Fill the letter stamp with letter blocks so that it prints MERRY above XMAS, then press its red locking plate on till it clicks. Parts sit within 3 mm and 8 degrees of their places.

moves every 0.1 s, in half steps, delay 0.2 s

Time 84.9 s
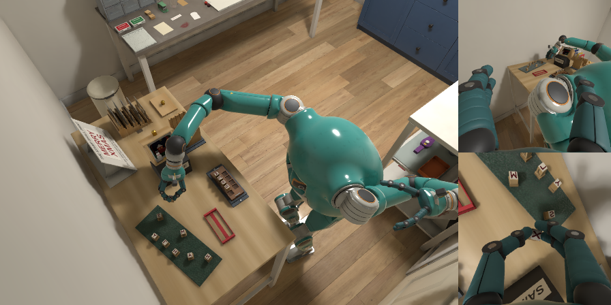C557 R437787389483586452407470480007t500488644i512508644m488516647e477748482 L620733352400509499499501600126t500575645i512426647m488426647e674789395

R594498560508458506500
R594498560506458508500
R594500560504460510500
R594504562504460510500
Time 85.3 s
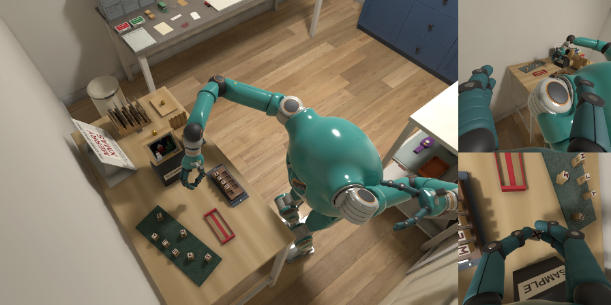C557 R458786402492588453419467452007t500488644i512508644m488516647e481746499 L620733352400509499499501600126t500575645i512426647m488426647e674789395

R592504560504460508500e536488564
R584506554504462508500e536486554
R570506546502468508500e534490546
R552506534500476504500e528494538
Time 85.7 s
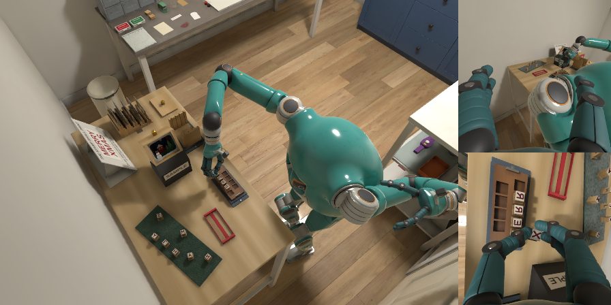C557 R478787415498589454440462430007t500488644i512508644m488516647e489744514 L620733352400509499499501600126t500575645i512426647m488426647e674789395

R536504522500484502500
R520508512500490502500
R508516506t500505499m500491497
R502516502
